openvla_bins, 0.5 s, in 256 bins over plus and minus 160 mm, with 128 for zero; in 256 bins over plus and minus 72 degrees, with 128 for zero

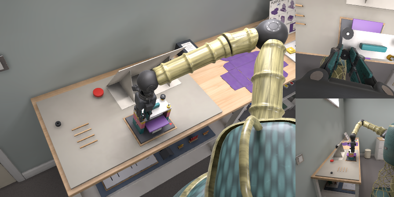R -21 76 1117, -10 62 78, 92 -24 30, 22. Base. Camera 1097, 10 -62 -78

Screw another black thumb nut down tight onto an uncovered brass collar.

128 128 128 119 188 203 31 128 128 128
